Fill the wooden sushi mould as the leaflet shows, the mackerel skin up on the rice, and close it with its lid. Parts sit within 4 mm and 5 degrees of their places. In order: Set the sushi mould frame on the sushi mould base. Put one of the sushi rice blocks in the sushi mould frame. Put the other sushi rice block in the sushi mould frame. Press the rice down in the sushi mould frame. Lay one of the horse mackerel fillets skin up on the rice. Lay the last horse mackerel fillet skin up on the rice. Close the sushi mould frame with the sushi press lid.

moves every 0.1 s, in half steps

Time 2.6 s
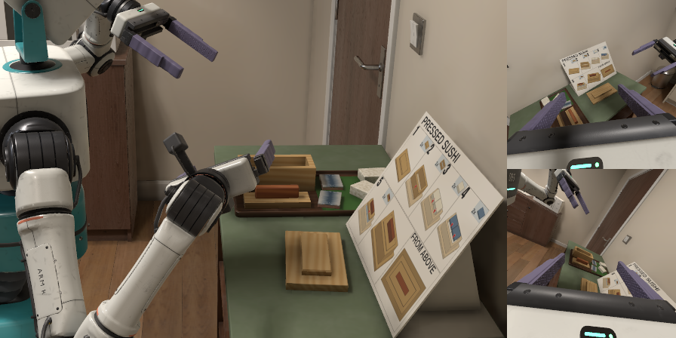C523 R496621544516514598591460491128e442672469 L477602621581545462457501410128e406619701

hold
R500494500 L500494500
R500480500e502482499 L500480500e500480500
R500466500e498466501 L500466500e500466500
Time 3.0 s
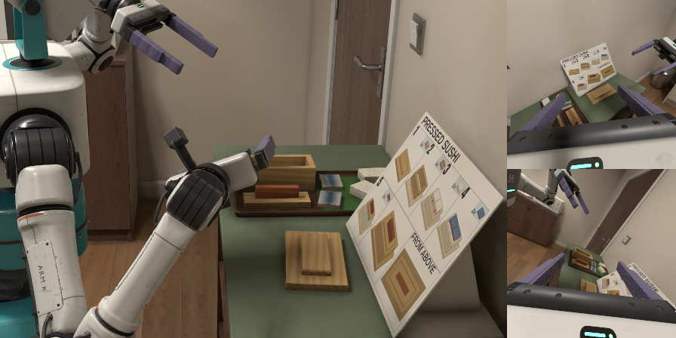C523 R497618544516514598591460491128e443670469 L477598621581545462457501410128e406617701

R500462500e497460502 L500462500e497460500
R500470500e497466502 L500470500e497468500
R500484500e498482501 L500484500e498482501
Re500494500
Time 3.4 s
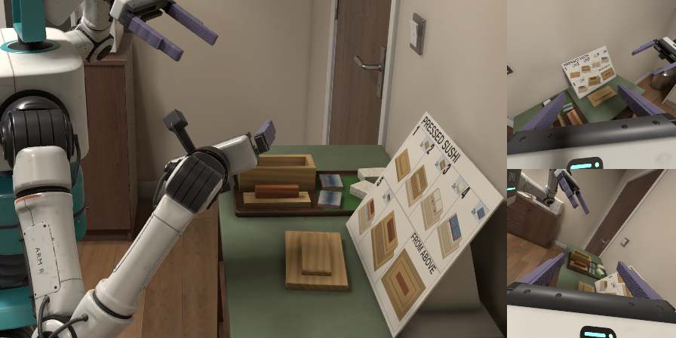C523 R496613544515514598591460491128e442664469 L477593621581545462457501410128e406611701

hold
hold
B500500498
B503500491
B507500479
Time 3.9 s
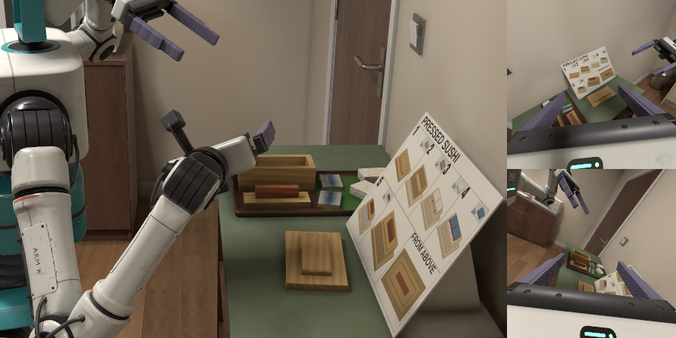C523 R496612543517514598591460490128e441664469 L477593620580545461456502410128e408611701

R502500499 B510500466
B513499454
R500500497 L500500497 B517499444
B519499436
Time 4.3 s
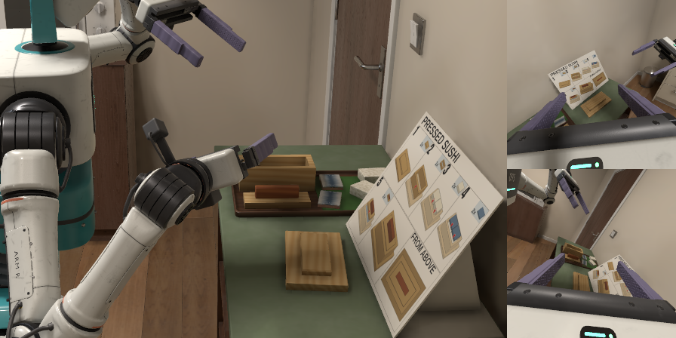C523 R498612528532514594588460476128e433664465 L491593607573545449442501419128e431611699

B521499431
B522499428
B522498427
R500500500 B521498429
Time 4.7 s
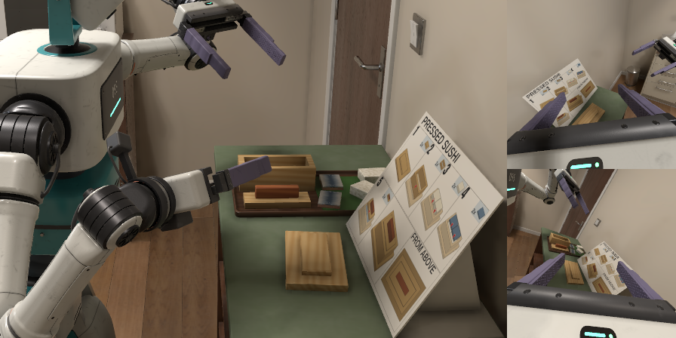C523 R496612508552514584581460457128e419664460 L507593586560545434425501433128e469610690

B519499434
L500498500 B517499441
B515499449
B512499460
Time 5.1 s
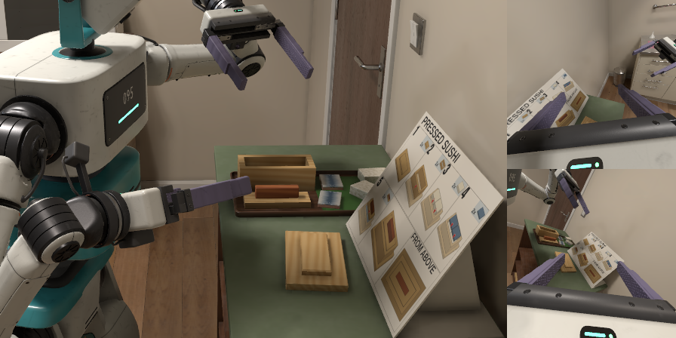C523 R491612492566514574572460443128e406664459 L516593567547545425415501448128e498610675

L498500501 B508500472
R500500503 B504500486
L498500504
R501500502
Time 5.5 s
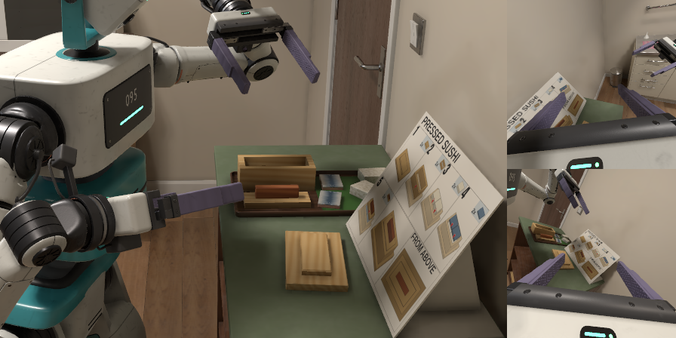C523 R489613489569514571570460441128e402664459 L517593563545545423413501451128e505610670

hold
hold
hold
L504502515504496502478
L509506531509490505500
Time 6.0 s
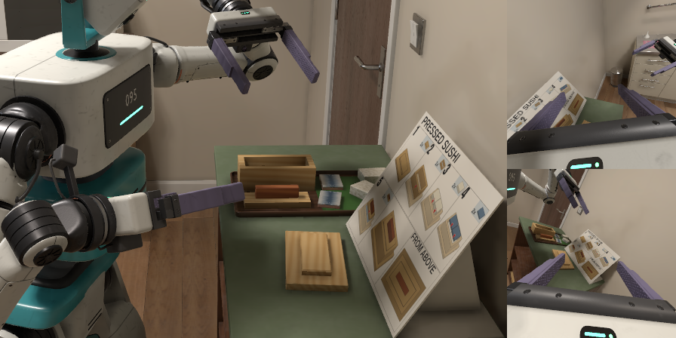C523 R490613489569514571570460441128e402664459 L517593565545547424414502450128e505610671

L515510552512484509500
L518516569516478511500
L520522581518474514500
L518526585518474517500
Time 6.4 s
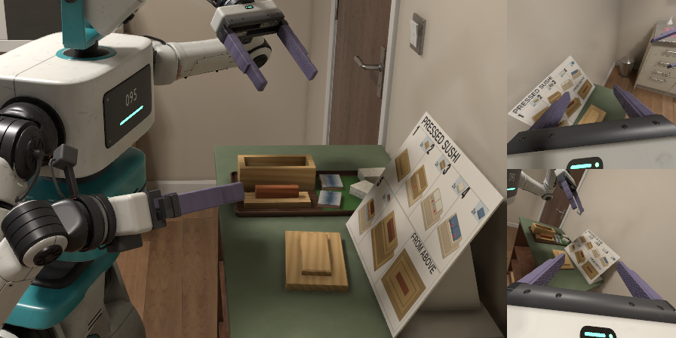C523 R490613489569514571570460441128e402664459 L521597579552558437422501437106e500606677

L516530589518472517500
L514536590515472516500
L513542591515472516500
L510548594513470517500
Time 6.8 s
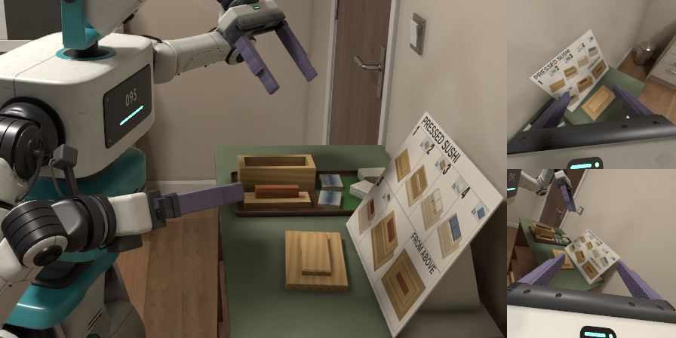C523 R490613489569514571570460441128e402664459 L524603596555570454435500424106e491605686

L507552594511470517500
L505558595511470517500
L501562593509470515500
L499566590508472514500
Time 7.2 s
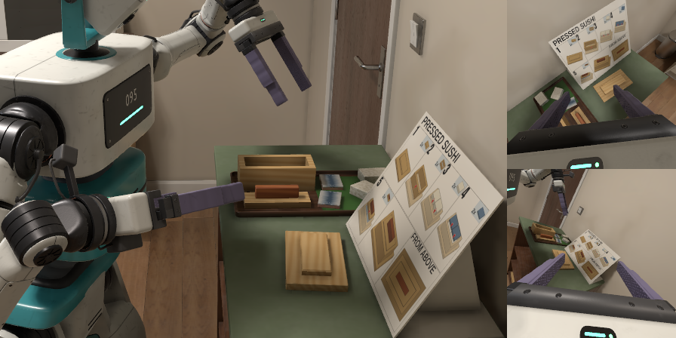C523 R490613489569514571570460441128e402664459 L526617620553581475457500410106e470603697

L497568588507474512500e365442529
L495568585504474512500e379448513
L493570582503474510500e397458501
L491574580502474509500e415464492
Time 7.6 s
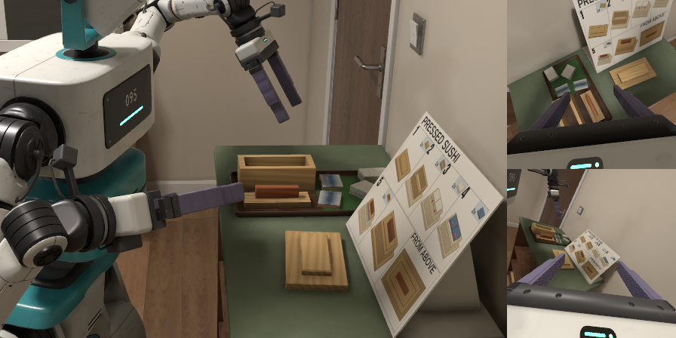C523 R490613489569514571570460441128e402664459 L525633639549586488476500403106e443591701

L492574577502474509500e433470492
L490576576502476509500e447474490
L488578573502478506500e459482489
L487578571501478504500
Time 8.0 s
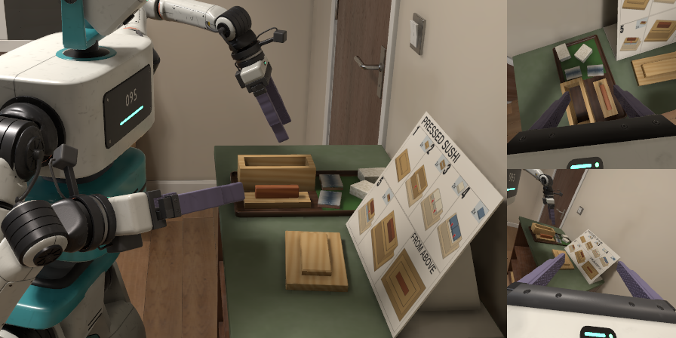C523 R490613489569514571570460441128e402664459 L523648654545589496492500400106e430586699

L487574565501478504500
L490566556501480504500
L492548539501488502500
L493528523501494502500
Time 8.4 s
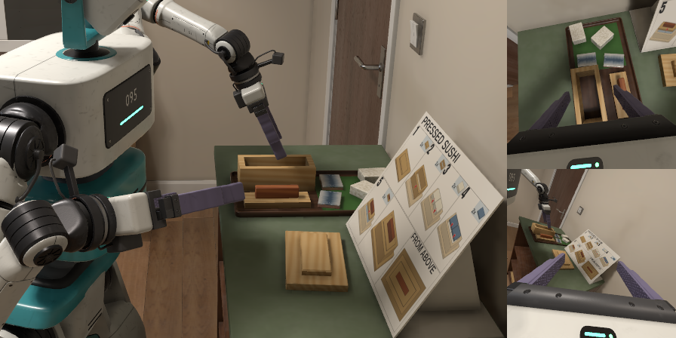C523 R490613489569514571570460441128e402664459 L521664667542591503507500400106e427583698

L496514511501496502500
L499506506500498500500
hold
hold
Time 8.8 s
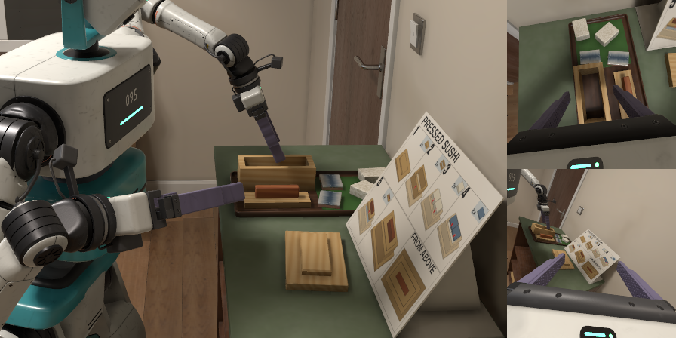C523 R490613489569514571570460441128e402664459 L520667669542591504509500400106e427583698

hold
hold
hold
L514512505
L526522508
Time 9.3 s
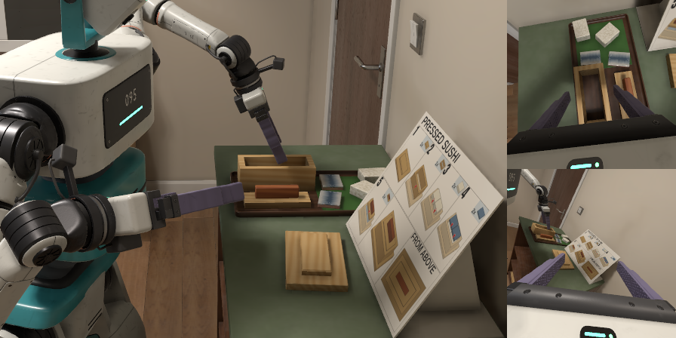C523 R489613489569514571570460441128e402664459 L522668670542591504509500400106e429583698

L519530505
L507534502
L501536502
L500536500
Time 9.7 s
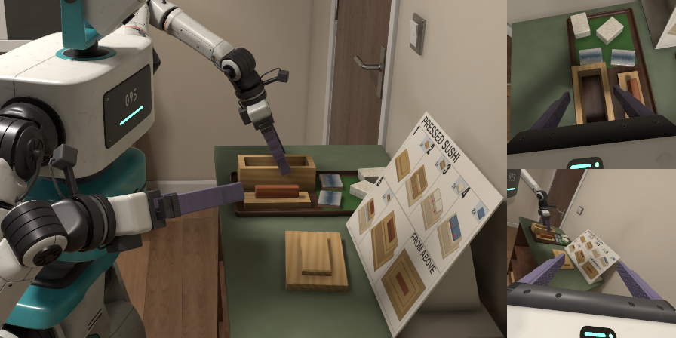C523 R490613489569514571570460441128e402664459 L524676670542591504509500400106e434585700

L500534500
L500528500
L499516498
hold
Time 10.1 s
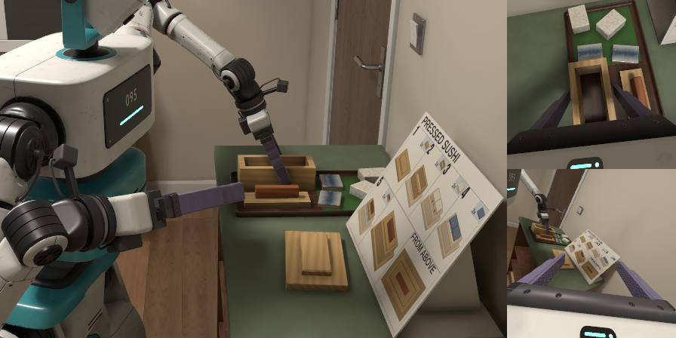C523 R490613489569514571570460441128e402664459 L524681670542591504509500400106e436587700

L500500500
L501500502500500500460
L500500500500500500460
L500500500500500500460
hold
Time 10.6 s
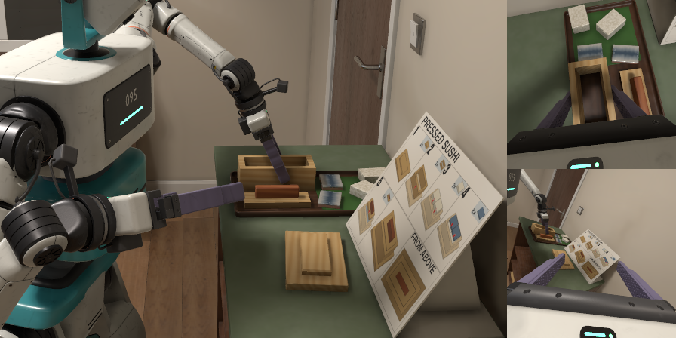C523 R490613489569514571570460441128e402664459 L524681670542591504509500400090e436587700

L500500500500500500460
L500500500500500500490
L500500500500500500490
L500500500500500500490
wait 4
L500480500
L500458497
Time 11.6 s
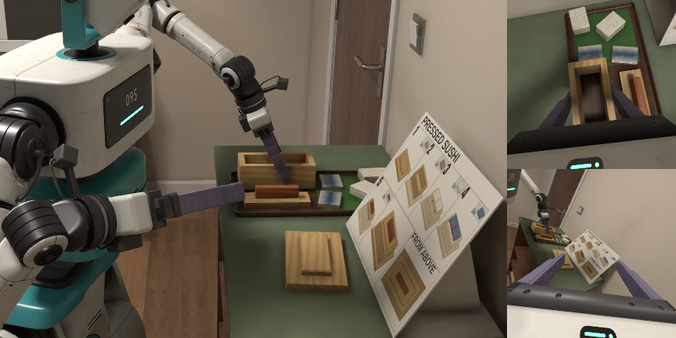C523 R490613489569514571570460441128e402664459 L524679670542591504509500400086e436586700

L506442488500506500500
L510436474500516500500
L517450457500526500500e505512504
L525470440500532500500
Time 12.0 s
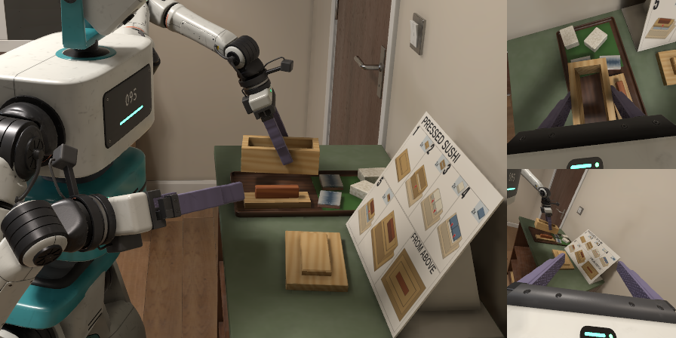C523 R490612489569514571570460441128e402663459 L527666663542591498495500400086e434586700

L528484435500536500500
L525490435499538498500
L520494434499536498500
L518494435500536500500
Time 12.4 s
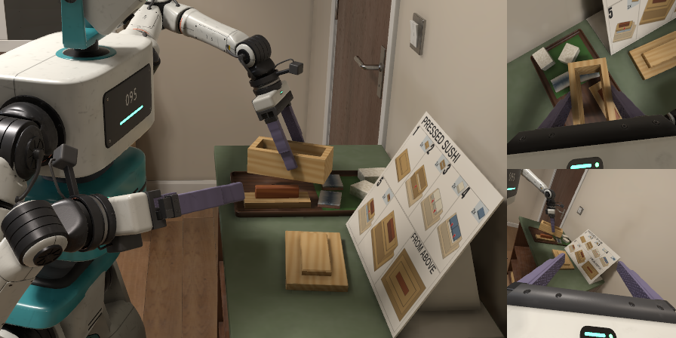C523 R490613489569514571570460441128e402663459 L532665648540591486467500406086e443591701

L517496434500536500500
L514496433499536498500
L510498434499536498500
L507498434500536500500
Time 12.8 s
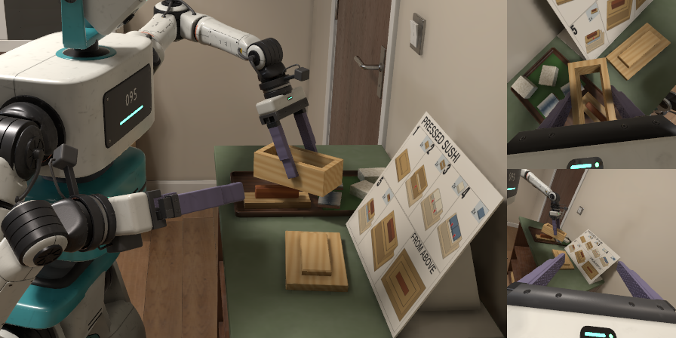C523 R490613489569514571570460441128e402663459 L534664634535591475442500419086e455597701

L504500434500536500500
L504500434500538500500
L501502433498538501500
L500502434498536501500
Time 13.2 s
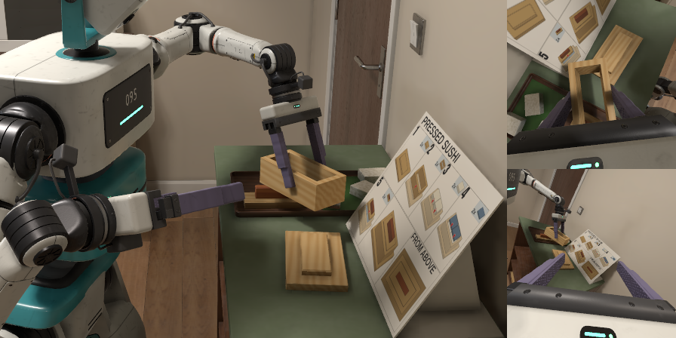C523 R490613489569514571570460441128e402663459 L535665619525591466421500439086e467604698

L497504434499536498500
L494504434499536498500
L494504434500536500500
L493506435500536500500
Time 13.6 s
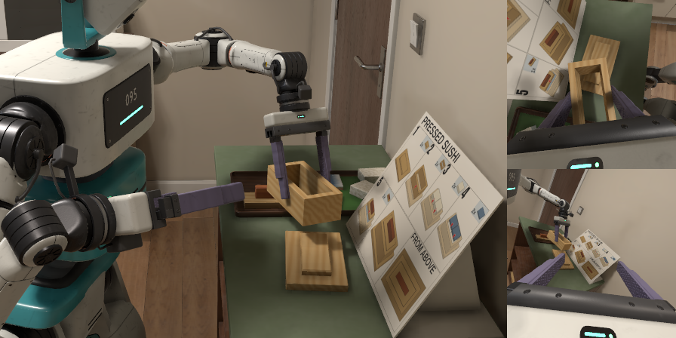C523 R490613489569514571570460441128e402663459 L534666606516591461408500460086e479612693

L490508435500536500500
L490508435500536500500e553522461
L489508437500536500500
L487508441499532498500
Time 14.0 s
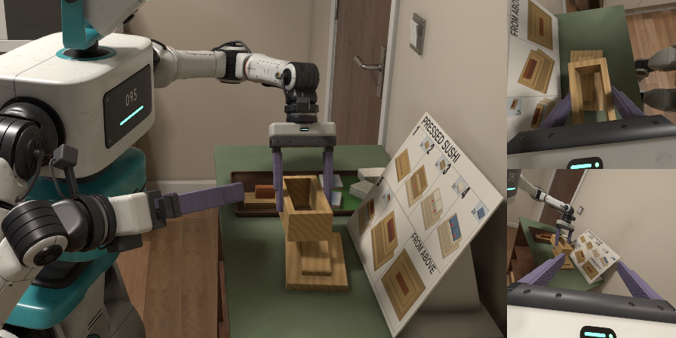C523 R490613489569514571570460441128e402664459 L531668590503591458400500491086e491618684

L488506456499524498500
L495502474500514500500
L497500487500508500500
L498500494500504500500
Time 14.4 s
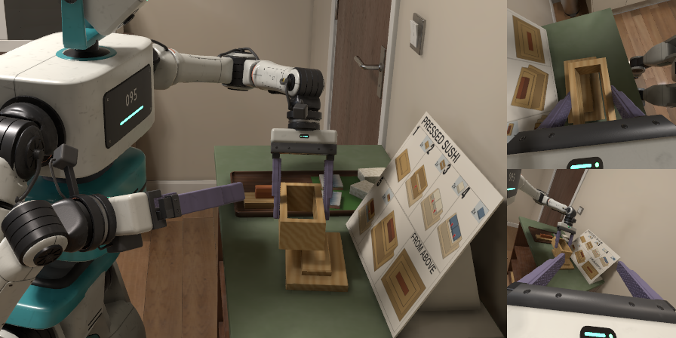C523 R490613489569514571570460441128e402664459 L530669584499591458400500502086e496620679

L499500498
hold
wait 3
L512504486
L522510470
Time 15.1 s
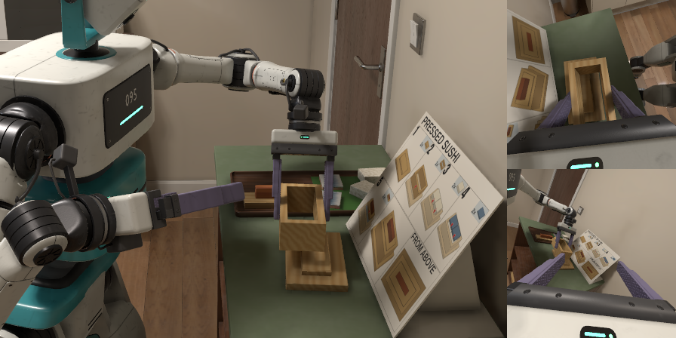C523 R490612489569514571570460441128e402664459 L531669583499591458400500502086e497621677

L531514458
L534516456
L524518469
L511518484
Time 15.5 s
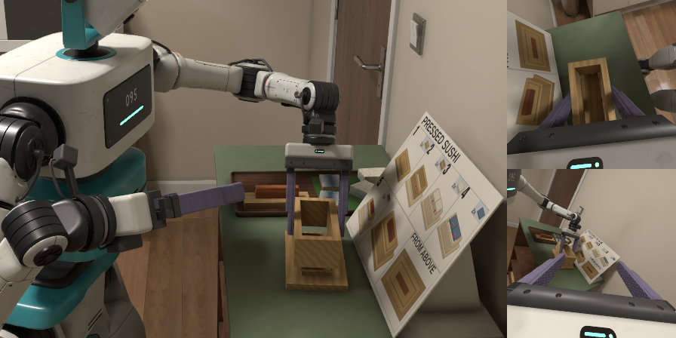C523 R490613489569514571570460441128e402664459 L537673574499591458400499502086e503624668

L504518495
L500518500
L500518500
L500516500
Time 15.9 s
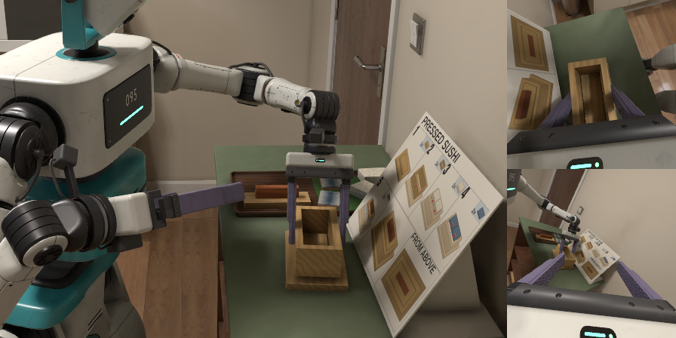C523 R490613489569514571570460441128e402664459 L537677574499591458400500502086e503626668

hold
hold
hold
L500502500500500500516
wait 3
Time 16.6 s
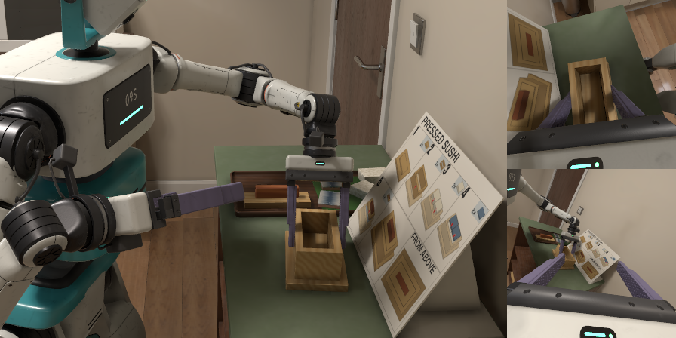C523 R490613489569514571570460441128e402664459 L537678574499591458400500502086e503627668

hold
hold
L500490500
L500472500
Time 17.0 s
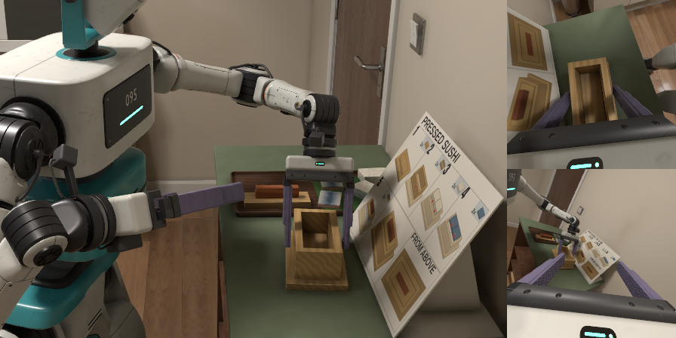C523 R490613489569514571570460441128e402664459 L537678574499591458400500502102e503626668

L501452504500498500500
L502440509500494500500
L503444520500486500500
L504464535501474502500
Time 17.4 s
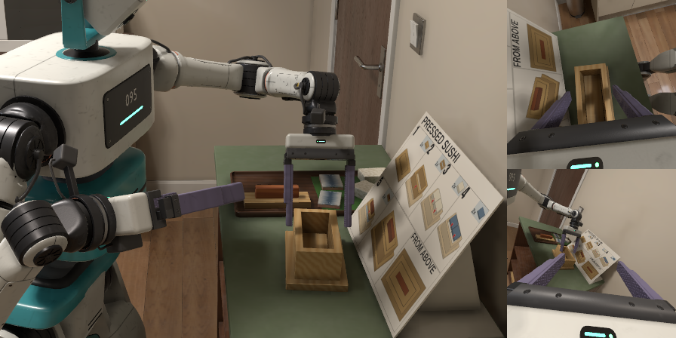C523 R490613489569514571570460441128e402664459 L538668575501591458400500498102e503622670

L506478544500466500481
L506486546500464500500
L506492546500464500500
L508494547500466500500
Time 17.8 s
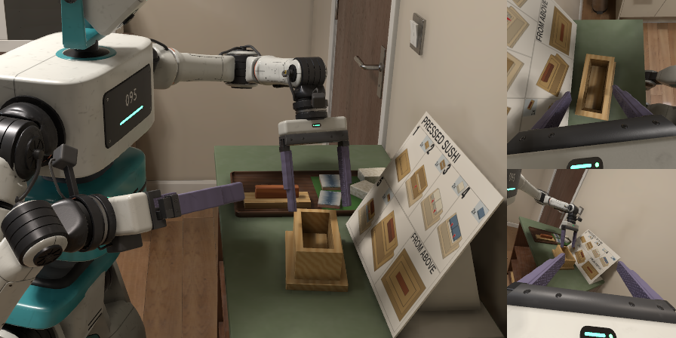C523 R490613489569514571570460441128e402664459 L539663586513591460405500469102e497619678

L508496547501466502500
L510496545501464502500
L512498544500464500500
L513498546500466500500
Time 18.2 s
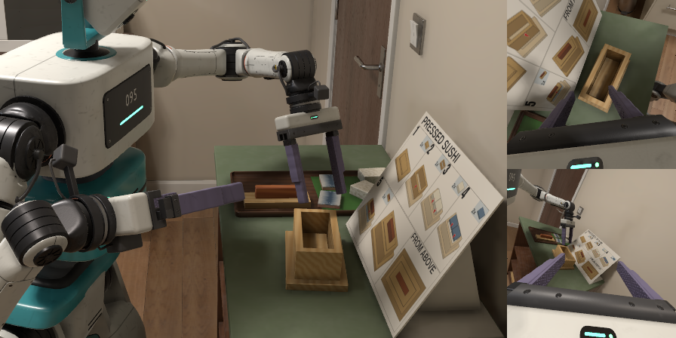C523 R490613489569514571570460441128e402664459 L542662596523591465417500444083e491616685

L513500546501466502500
L514500545501464502500
L514502545502464499500
L514502545502466499500
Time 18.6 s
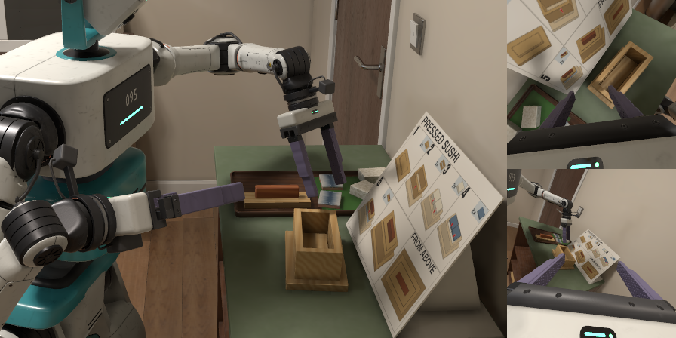C523 R490613489569514571570460441128e402664459 L545662606532591473435500424083e486614688

L517502545500466500500
L519504544500464500500
L519506544501464502500
L519506544501466502500
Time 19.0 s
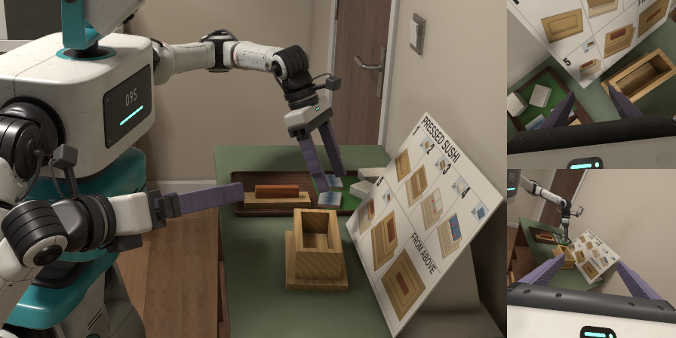C523 R490613489569514571570460441128e402664459 L549663616537591482458500409083e483613690

L520506542500466500500
L520508542502464499500
L522508544502464499500
L522508541500466500500e503496498
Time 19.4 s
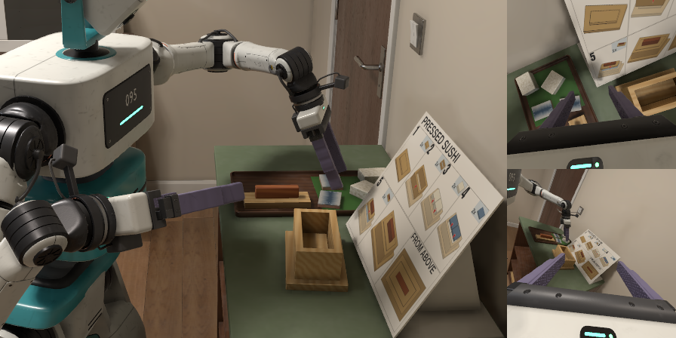C523 R490613489569514571570460441128e402664459 L553664626541591493484500401083e482613691

L522510541500464500500e504494499
L525510542500464500500e509502493
L523510540501466502500
L523512540500466500500
